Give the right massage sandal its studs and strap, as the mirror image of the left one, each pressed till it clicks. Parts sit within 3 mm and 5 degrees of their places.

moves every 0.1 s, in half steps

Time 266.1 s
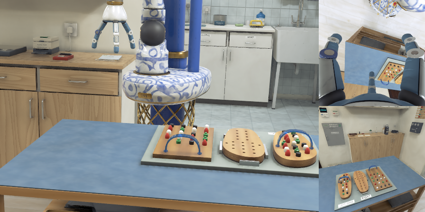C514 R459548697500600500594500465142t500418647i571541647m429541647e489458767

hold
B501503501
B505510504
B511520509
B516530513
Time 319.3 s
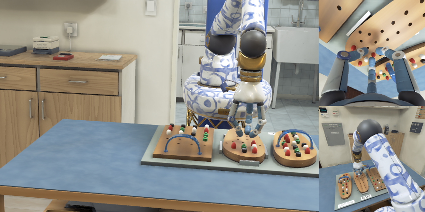C514 R561592587500600500597500524021t500481646i516509646m484509646e569485654

R414492565500502500500
R411498565500504500500
R409500566501506502500e466472528
R412500564e469476526
R417500563501504502500e468480524
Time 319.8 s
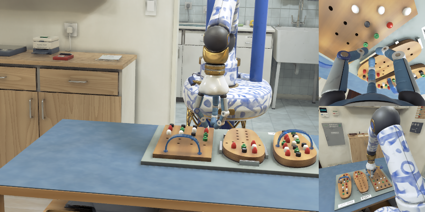C514 R538592605500600499598500521021t500481646i516509646m484509646e559476662

R427502554502506499500
R447508540
R468514524501504502500
R486514512
R497510503
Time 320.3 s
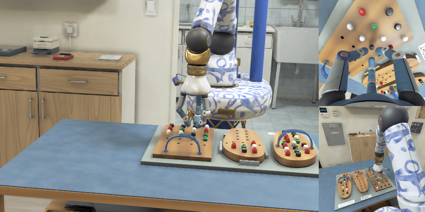C514 R528594612500600500598500518021t500481646i516509646m484509646e553475665

R500506500
hold
hold
R500500500
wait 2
R500512500
R499524498
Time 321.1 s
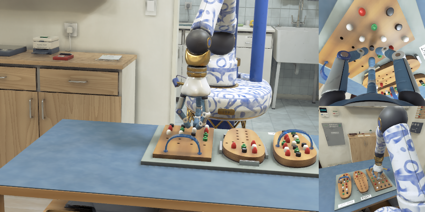C514 R528596612500600500598500518021t500481646i516509646m484509646e553475664

R499530498
R500526500
R500518500
R500510500
hold
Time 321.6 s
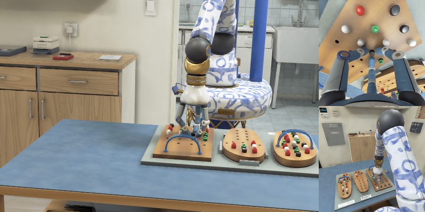C514 R528602612500600500598500517020t500482646i516509646m484509646e552478660

hold
Rt500504501i497498501m503498501
hold
Rt500505500i497498500m504498500
Rt500506500i495497500m505497500
Rt500506500m505497500
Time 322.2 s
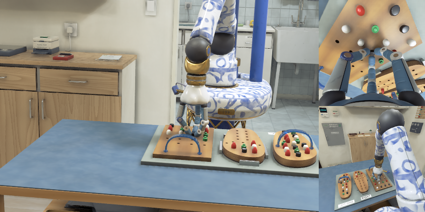C514 R528601612500600500598500517012t500487647i513508647m488507647e552478660

Rt500501500i500499500m505497500
Rt500503497i496497497m504498497
Rt500506496i492495495m508496495
R501500502t500508496i490495495
R501488502t500507497i492496496
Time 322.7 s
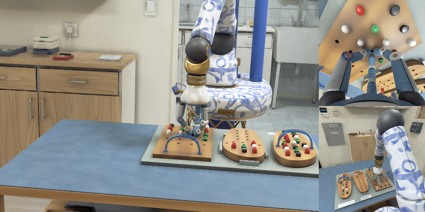C514 R528601612500600500598500517009t500488646i512507646m490506646e552478661

R500472500i492495496
R500456500
R514450488500498500500
R535458470500494500500
R555474453500490500500
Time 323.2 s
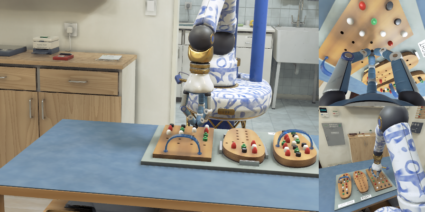C514 R531592609500600500598500519009t500488646i512507646m490506646e554474665

R567488440500490500500e534516479
R573496435502492499500e537524469
R576500435500492500500e534528469
R573502438499490498500e531530471
R572500439499490498500e529532470
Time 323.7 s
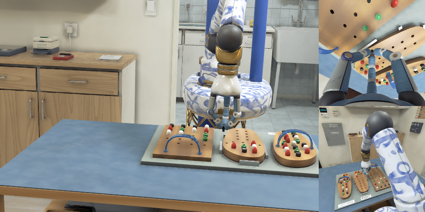C514 R550590593500600500596500528009t500488646i512507646m490506646e563480658

R564502446499490498500
R552508456500490500500
R534512472500492500500
R515512487
R503510497
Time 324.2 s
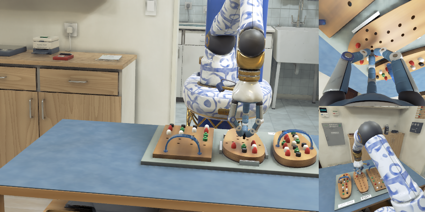C514 R561592583500600501594500535009t500488646i512507646m490506646e568487652

R498508501
hold
hold
R500500500
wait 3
R498508501
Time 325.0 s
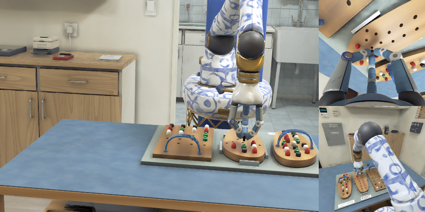C514 R561593583500600500594500535009t500488646i512507646m490506646e567488652

R499516498
R499518498
R500514500
R500514500
R500512500
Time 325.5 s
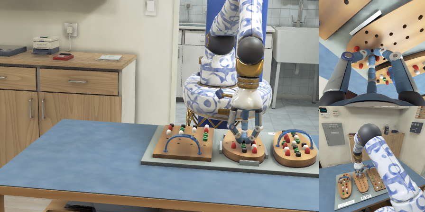C514 R561597583500600500594500535009t500488646i512507646m490506646e567489650

R500508500
hold
hold
hold
Rt500503499i496497498m504498498
Rt500501500i499500500m501500500
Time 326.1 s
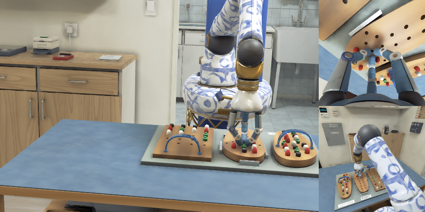C514 R561599583500600500594500535009t500488646i512507646m490506646e567490650

Rt500499500i501501500m499501500
Rt500498500i501501500m498501500
Rt500498499i502501499
Rt500497500i502501500m498501500
Rt500496500i503502500m496502500
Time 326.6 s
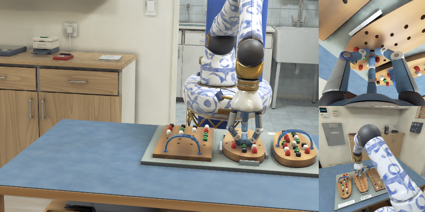C514 R561599583500600500594500535014t500485646i514508646m488507647e567490650

Ri502501500
hold
Rt500499500
R498490501
R498472501
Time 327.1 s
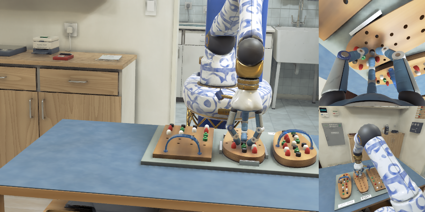C514 R561597583500600500594500535021t500482647i516509646m484509647e567490650

R479464512
R448470531
R421482549500504500500
R409492556500510500500
R406498556500516500500e467474526
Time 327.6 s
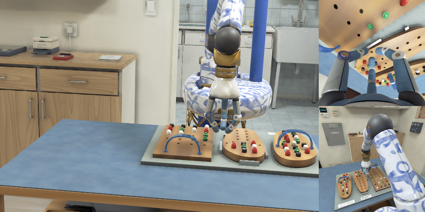C514 R544592593500600500595500530021t500481647i516509646m484509647e560481657

R404500557500518500500e468480522
R406500559501518502500
R406500559501516502500
R409500556500516500500
R412500554500518500500
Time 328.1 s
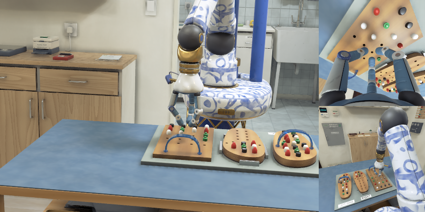C514 R520592608500600499599500515021t500481647i516509646m484509647e550477662

R424502546503518500500
R443508535503516500500
R466514521501512502500
R485514510
R497510503500502500500
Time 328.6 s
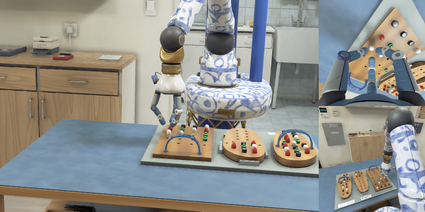C514 R509594615500600500600500504021t500481647i516509646m484509647e544477663

R502506499
hold
hold
R500500500
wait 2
R499512498
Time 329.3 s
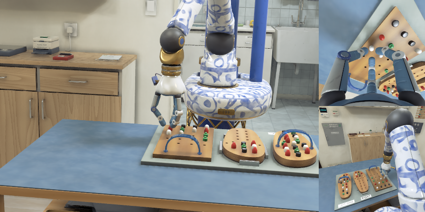C514 R509595615500600500600500504021t500481647i516509646m484509647e544477663

R499524498
R499530498
R500526500
R500518500e504510489
R500510500e506506492
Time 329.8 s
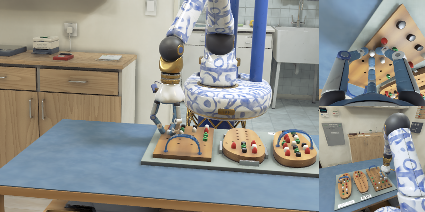C514 R509601615500600500600500504020t500482646i516509646m484509647e543480660

R502504499e503502497
hold
Rm499501500
R500504500500500500500
Rt500502500i498499500m502499500
Rt500504500i497498500m504498500
Ri497498500
Rt500504500i497498500m504498500
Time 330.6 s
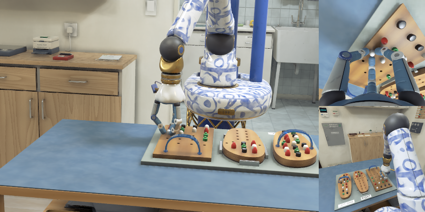C514 R509601614500600500600500504015t500485646i514508646m487508646e543481659

Rt500504500i497498500m504498500
Rt500504500i497498500m504498500
Rt500501499i499499499m501499499
Rt500504498i495497497m505497497
R501502502t500506496i492495495m508495495
R501490502t500506497i492496496
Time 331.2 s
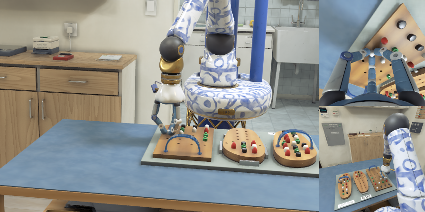C514 R509602615500600500600500504010t500487646i512507646m489506646e543480659

R502476499m507496496
R505454496t500505498
R514442491
R542454472500494500500
R571474451500488500500
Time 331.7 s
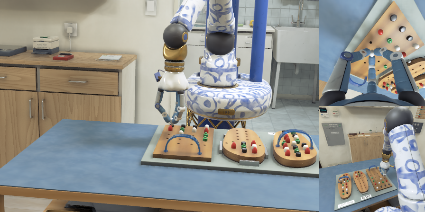C514 R513591612500600500600500505010t500487646i512507646m490506646e547476664

R589492438500484500500
R595498438500484500500
R595500438500486500500e543518474
R593500437500486500500e545522472
R592500438500484500500e539526472
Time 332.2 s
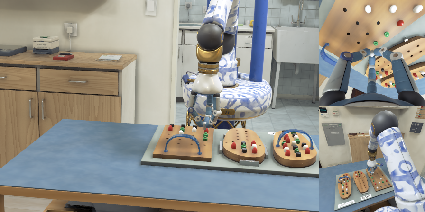C514 R537590596499600500598501519010t500487646i512507646m490506646e558480658

R589500441499484498500e533528474
R575504449499484498500e527526477
R557510462499486498500e522524479
R532514478
R512514492
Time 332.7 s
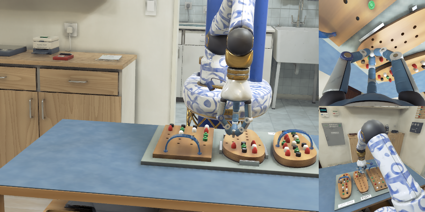C514 R554592584500600500595500530010t500487646i512507646m490506646e565486652

R500508500
R498504501
R498502501500498500500
hold
R500500500500500500500
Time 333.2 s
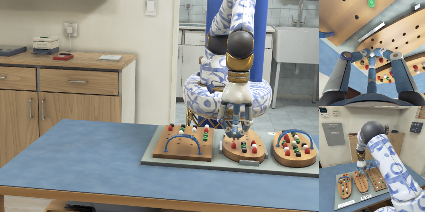C514 R554593584500600500595500531010t500487646i512507646m490506646e565487652

R500500500
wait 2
R498508501
R498518501
R500520500
R500516500
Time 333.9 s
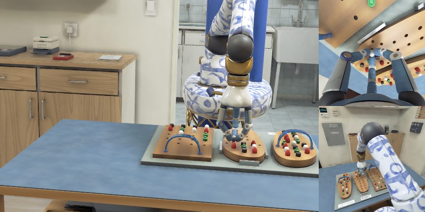C514 R554596584500600500595500531010t500487646i512507646m490506646e565488651

R500512500
R500510500
R500506500
hold
R500500500
hold
Rt500504498i495497498m505497498
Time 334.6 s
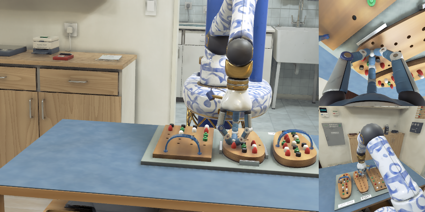C514 R554599584500600500595500531010t500487646i512507646m490506646e564489650

R500500500t500501499i498499499m502499499
Rt500499500i501500500m499500500
Rt500499500i501501500m499501500
Rt500498500i501501500m498501500
Rt500497500i502501500m498501500
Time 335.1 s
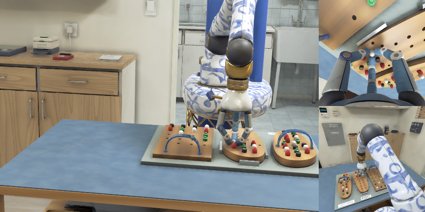C514 R554599584500600500595500531013t500485646i513508646m488507646e564489650

hold
Rm498501500
R500496500t500499500i501501500m498501500
R498482501t500499500m498501500
R494468505i501501500m498501500
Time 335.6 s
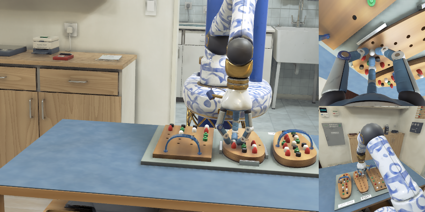C514 R554597584500600500595500531019t500482646i515509646m485509646e564489650

R472466526
R446474548500502500500
R431486561500514500500
R430496559500526500500t500499500
R444506548502532499500
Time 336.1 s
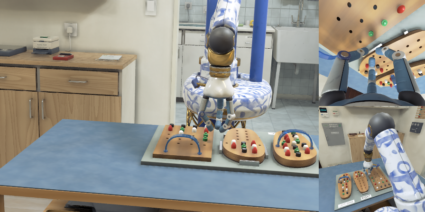C514 R541592596500600499598500522021t500482646i516509646m484509646e559480658

R462512535503532500500
R479514518501520502500
R495512507
R500508500
R502504499500500500500
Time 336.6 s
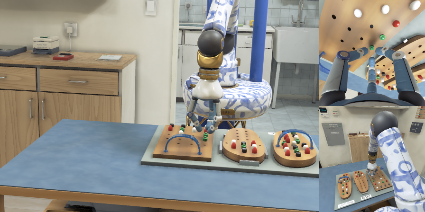C514 R536595600500600500600500507021t500481646i516509646m484509646e557479659

R500502500
hold
R500500500
hold
R500502500
R500512500
R498524501e504512486
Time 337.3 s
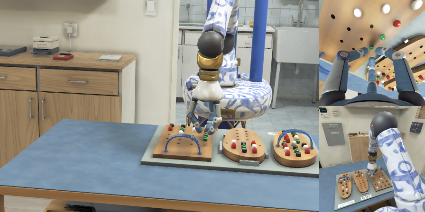C514 R536596600500600500600500507021t500481646i516509646m484509646e557480658

R498528501
R500524500
R498518501
R500510500
hold
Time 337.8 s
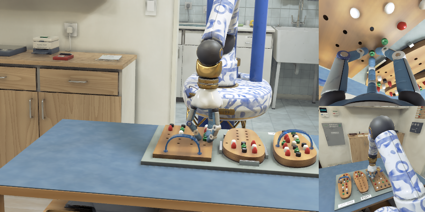C514 R535602600500600500600500507021t500481646i516509646m484509646e557483655

hold
Rt500503499i496498498m504497498
Rt500506498i492496497m508495497
R500498500i493496497m507496497
R500486500
R500468500t500503499i496498498m504498498
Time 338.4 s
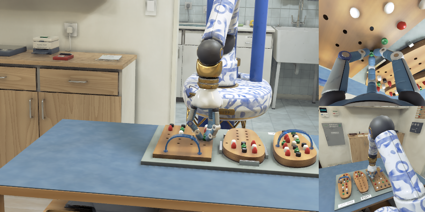C514 R536601600500600500600500507011t500485645i511507644m489506644e557482656

R503452500
R519450494500498500500
R547460484500494500500t500503499
R573476475500490500500
R590490471502488499500
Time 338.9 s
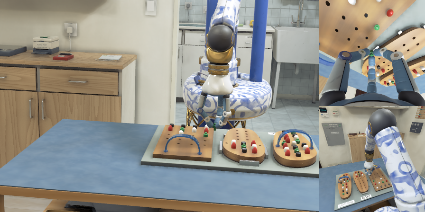C514 R544590597500600499599500511010t500486645i511507644m489506644e561478660

R595498470502488499500e545514491
R593500471500488500500
R583502474500488500500
R568506479500488500500
R544512484500490500500
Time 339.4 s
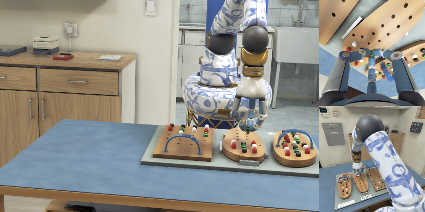C514 R567591590500600500598500522010t500486645i511507644m489506644e571482657

R520514493
R503512500
R498506501499500498500
hold
R500502500
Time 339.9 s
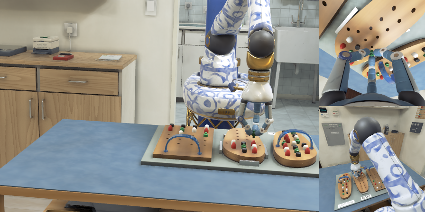C514 R569593589500600500597500524010t500486645i511507644m489506644e572484656

hold
hold
hold
R497508503
R495516504
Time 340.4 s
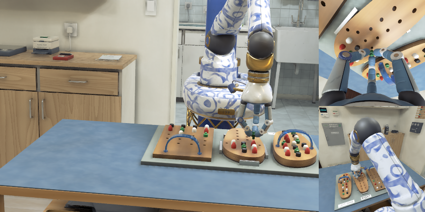C514 R569595590500600500597500524010t500486645i511507644m489506644e572484656

R497518503
R500514500i496498499m504498499
R500512500
R500512500
R500508500m504498498
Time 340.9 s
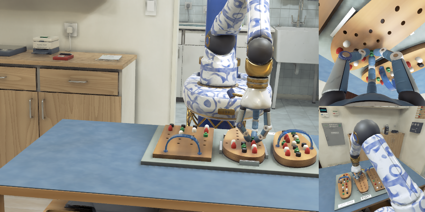C514 R569598590500600500597500524010t500486645i511507645m489506645e572486654

hold
Ri496497498
hold
Rt500502499i497498498m503498498
Rt500501500i499500500m501499500
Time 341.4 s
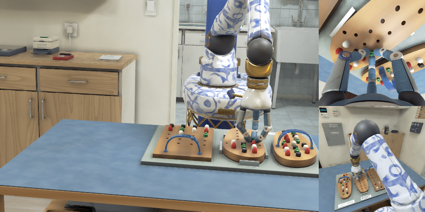C514 R569599590500600500597500524010t500486645i511507645m489506645e572486654

Rt500499500i500501500m499500500
Ri501501500m499501500
Rt500498500i502501500m498501500
Rt500497500i502501500m498501500
Ri502501500m498501500
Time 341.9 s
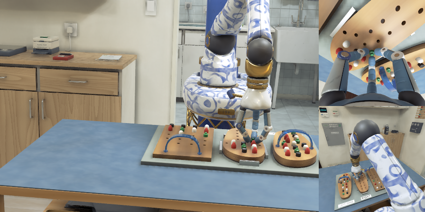C514 R569599590500600500597500524015t500483645i513508645m487508645e572486654

Rt500497501i504502501m496502501
Rt500497501i504502501m496502501
Rm496502501
R500496500t500498501i503501501
R498484501
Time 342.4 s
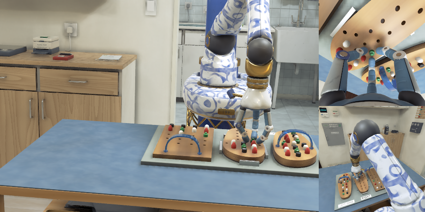C514 R569598590500600500597500524024t500479646i518510646m483510646e572486654

R493470504
R467468517
R438472529
R417484539500504500500e468474522
R410494542500508500500
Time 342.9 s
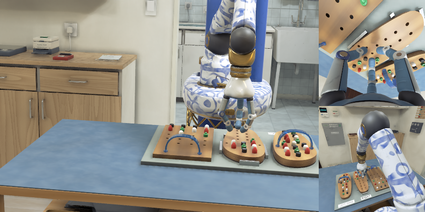C514 R555592596500600499598500522025t500479647i518510647m482510646e567480659

R407500545501508502500
R404500545501510502500
R406500543500510500500
R407500542500508500500
R410500542501508502500
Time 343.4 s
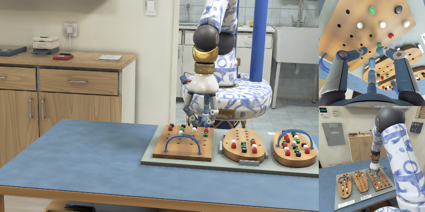C514 R531592608500600499599500514025t500479647i518510647m482510646e555475664

R417500539501510502500e471496506
R436506530500510500500
R457512521500508500500
R478514511
R493512504501502502500
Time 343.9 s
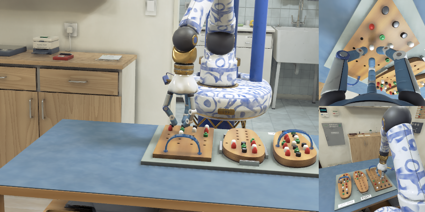C514 R518594614500600500600500508025t500479647i518510647m482510646e549475664

R500508500
R502504499
hold
hold
R502512499t500502500i498499500m501499501
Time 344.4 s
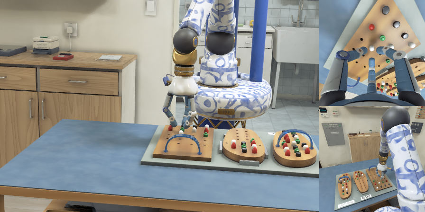C514 R518595613500600500600500507025t500479647i518510647m482510646e549476663

R500526497t500504499i496498499m503498499
R500530497t500502500i498499500m501499500
R500526500
R501518502
R500510500
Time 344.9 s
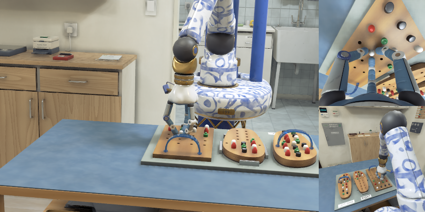C514 R518601613500600500600500507021t500482647i516509646m484509646e548479660

hold
hold
Rt500505500i496498500m504498500
hold
Rt500505500i496498500m504498500
Rt500505500i496498500m504498500
